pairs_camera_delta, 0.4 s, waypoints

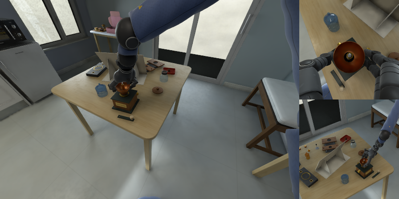R -160 -76 679, -27 35 89, 84 -36 40, 79, tips 0 -53 176, 15 51 178, -15 46 178. Base. Camera 555, 0 -74 -68

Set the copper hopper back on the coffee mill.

position x=+0 y=+2 z=+2 rotation rx=-0.1 ry=+0.0 rz=+0.0 grip=+3 thumb thumb_x=+0 thumb_y=-3 thumb_z=+0 index index_x=+0 index_y=+2 index_z=+0 middle middle_x=+0 middle_y=+3 middle_z=+0
